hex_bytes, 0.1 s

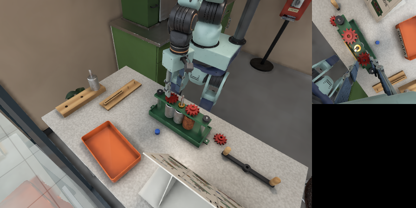R 84 476 509, 0 100 0, -83 -1 -56, 42. Base. Camera 671, 2 75 67, 100 -2 0

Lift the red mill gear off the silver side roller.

80880684A8008017E5B1D800800800
